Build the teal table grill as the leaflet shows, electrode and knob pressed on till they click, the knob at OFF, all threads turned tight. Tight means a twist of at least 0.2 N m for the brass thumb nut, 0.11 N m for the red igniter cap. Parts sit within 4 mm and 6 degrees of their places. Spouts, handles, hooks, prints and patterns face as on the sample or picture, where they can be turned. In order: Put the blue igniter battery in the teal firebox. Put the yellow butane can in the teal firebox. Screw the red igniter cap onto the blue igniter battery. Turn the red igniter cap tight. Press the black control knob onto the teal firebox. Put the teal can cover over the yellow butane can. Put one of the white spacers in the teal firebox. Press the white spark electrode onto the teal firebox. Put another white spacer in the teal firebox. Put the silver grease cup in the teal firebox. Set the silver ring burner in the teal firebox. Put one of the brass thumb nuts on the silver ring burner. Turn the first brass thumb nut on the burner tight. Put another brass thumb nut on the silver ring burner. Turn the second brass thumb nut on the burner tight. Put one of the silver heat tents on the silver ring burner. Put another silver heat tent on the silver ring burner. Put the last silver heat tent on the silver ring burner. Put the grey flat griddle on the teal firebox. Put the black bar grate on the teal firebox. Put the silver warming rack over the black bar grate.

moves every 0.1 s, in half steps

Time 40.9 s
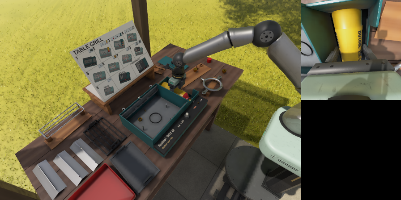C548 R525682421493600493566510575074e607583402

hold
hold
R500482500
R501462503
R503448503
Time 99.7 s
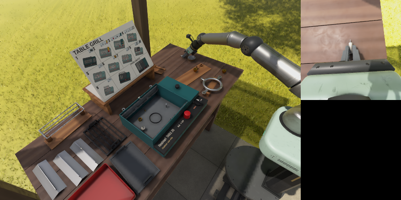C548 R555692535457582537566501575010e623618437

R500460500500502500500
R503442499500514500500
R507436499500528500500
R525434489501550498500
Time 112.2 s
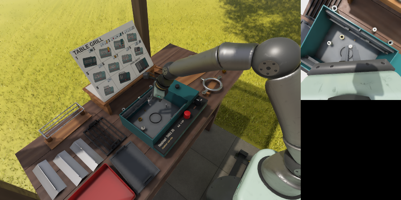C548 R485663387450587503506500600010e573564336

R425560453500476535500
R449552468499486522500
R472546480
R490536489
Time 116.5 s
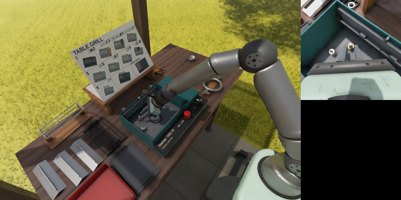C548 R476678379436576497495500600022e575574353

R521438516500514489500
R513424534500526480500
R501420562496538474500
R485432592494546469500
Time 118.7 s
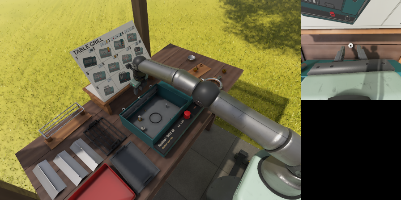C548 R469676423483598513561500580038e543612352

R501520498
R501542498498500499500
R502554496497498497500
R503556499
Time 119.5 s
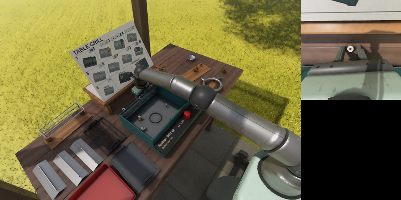C548 R469690423484598511560501580038e542619353

R500500500
R500500500500500500462
hold
hold
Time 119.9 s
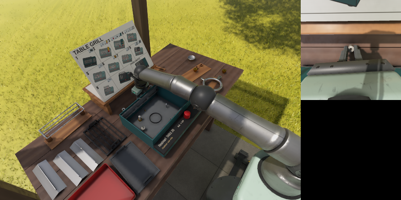C548 R469690423484598511560501580018e542619353

hold
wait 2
R501482498
R501458498500504500500
R502430501500522500500
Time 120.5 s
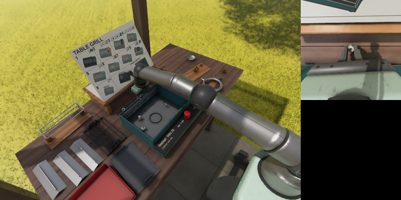C548 R469686422484598511561501579018e542616353

R506412501500542500500
R519394493501558498500
R532386484501568498500e502430457
R555398470500572500500e505400430
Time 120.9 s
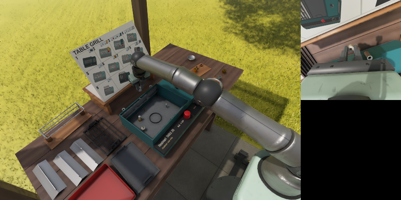C548 R473664421491598517588500548018e543605347

R579420457500572500500
R597452445500570500500
R607486439499566497500
R607516439499560497500
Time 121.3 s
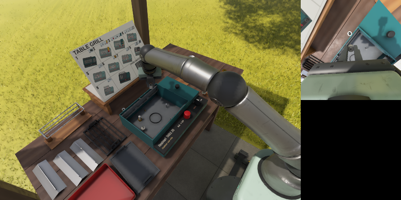C548 R493653409500598519600501497018e547581327

R597542445499554497500
R572562462499542497500
R546572477501530498500
R523566488500516500500
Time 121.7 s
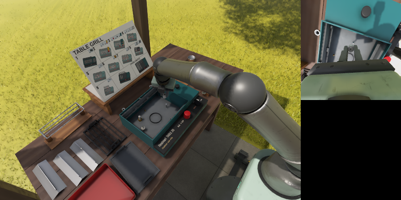C548 R509664400507598518594500465018e549575317

R511550496
R504536502
R499526502
R500514500
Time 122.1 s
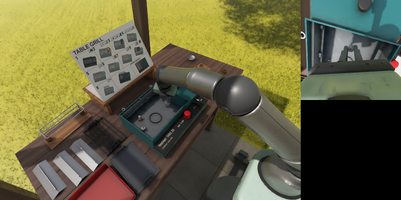C548 R510673400507598518593500463018e547578318

hold
hold
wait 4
R501502503
R501506503501500498500
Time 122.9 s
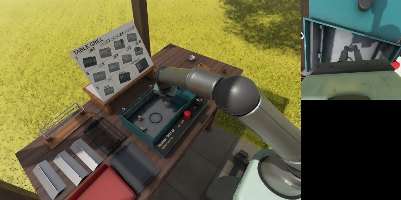C548 R510674400507598518593500463018e547578318

R501510503
R501512503
R502512501
R500512500
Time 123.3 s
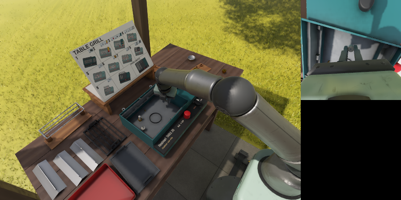C548 R510676400507598518593500463018e546579319

R500512500e491510496
R500510500e491510496
R500510500e496506498
R500512500e497504503
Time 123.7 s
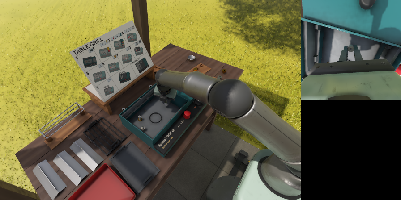C548 R510678400507598518593500463018e545581318

R500512500
R500518500
R500500500
hold
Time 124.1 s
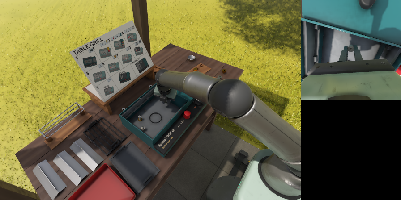C548 R510679400507598518593500463018e545580318

hold
hold
R499500502
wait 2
R502504501
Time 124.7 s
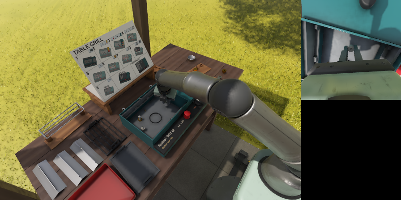C548 R510679400507598518593500463018e545581319

R502510501
R500512500
R500512500
R500512500
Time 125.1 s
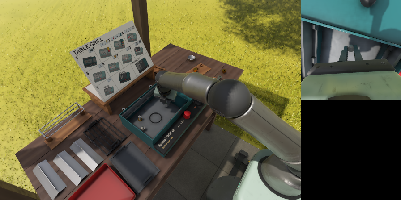C548 R510681400507598518593500463018e544581319

R500512500
R500512500
R500510500
R499510502
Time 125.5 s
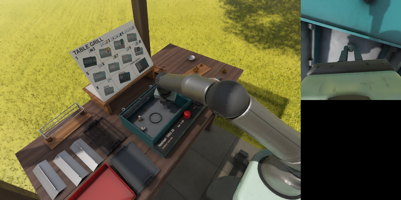C548 R510683400507598518593500463018e543582319

R502510501
R502508501
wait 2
R500500500
hold
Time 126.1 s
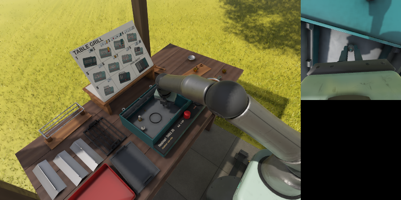C548 R510684400507598518593500463018e543583320

hold
hold
R500500500500500500510
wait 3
R500498500
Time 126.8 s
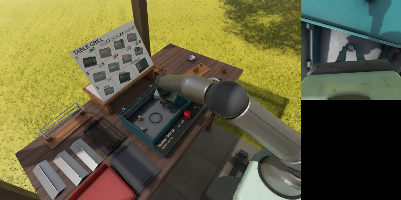C548 R510684400507598518593500463028e543583320

R499484497
R497466497500502500500
R499444497495514502500
R503424503489526504500
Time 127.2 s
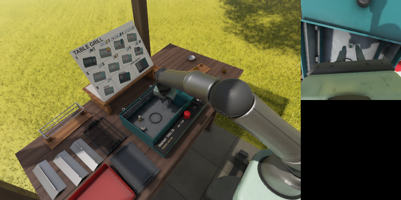C548 R510675400508599515590500456028e545580319

R509408519485538509500
R512402536481548513500
R522416563480554515500
R528436583481554518540
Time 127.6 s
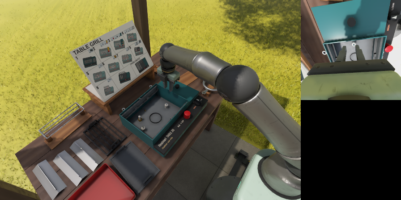C548 R514656410500600500568500427028e551577327

R532462598483550519540
R535482606485546518540
R533496603490542517523
R531502595493534515500
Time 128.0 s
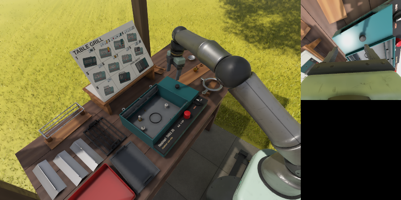C548 R522652432485599493540500408085e557584348

R526510578495524511500
R519518559499514506500
R510520535501506503500
R503520517
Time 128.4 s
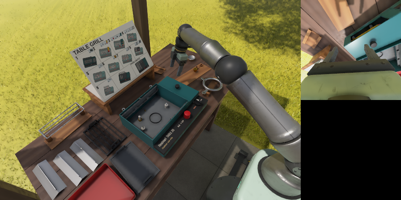C548 R526656443481598493531500405085e562592360

R502512505
hold
R500500500
hold
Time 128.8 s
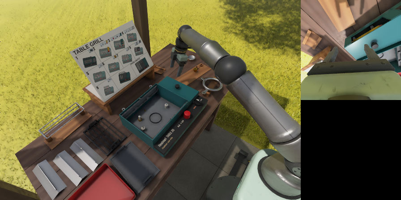C548 R526656443481598494531500405085e562592360

B500499500
B500492500
B500479500
B500464500
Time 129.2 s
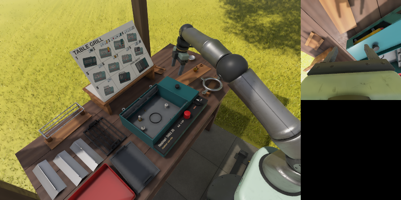C548 R530656448481598494531500405085e565592363

B500452499
R502500501 B500445499
B501443499
B501446500
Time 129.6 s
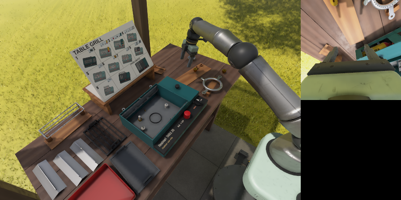C548 R546656466481598494531500405085e580592380

B500453500
B500464500
B500479499
hold
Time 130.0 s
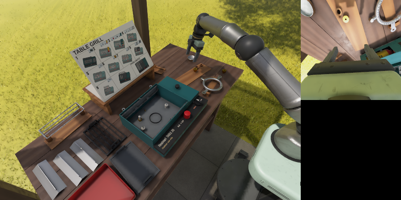C548 R556656476481598493531500405085e591592393

hold
hold
hold
hold
hold
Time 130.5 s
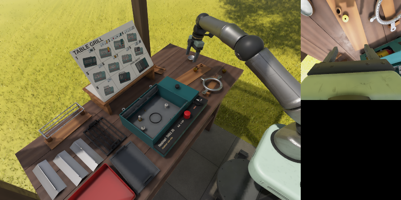C548 R555656476481598494531500405085e591592393

R504496515499506502500
R509494533498514505500
R515508555497530512500
R518522572498548519500
